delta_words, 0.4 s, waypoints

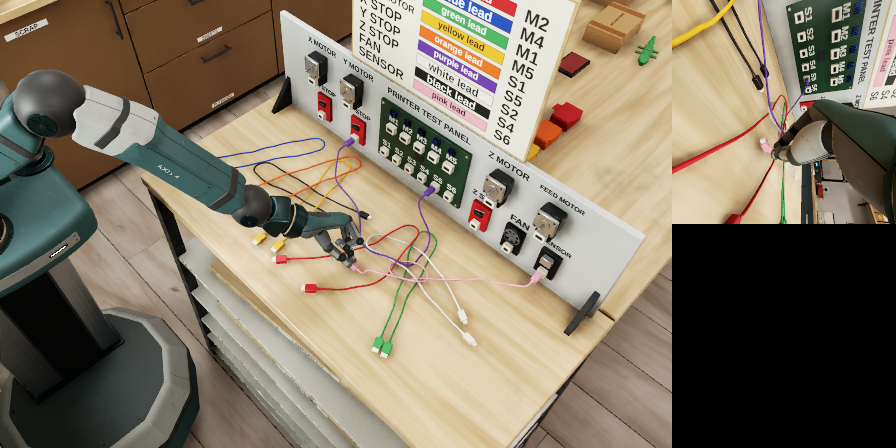R 20 975 682, 45 80 -40, 81 -17 57, 0, tips 15 40 125, 17 51 125, 6 43 72. Base. Camera 1009, -1 78 62, 100 1 0

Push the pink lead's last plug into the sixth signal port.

R right 2 down 10t500503499i500501500m500500502 B500500500
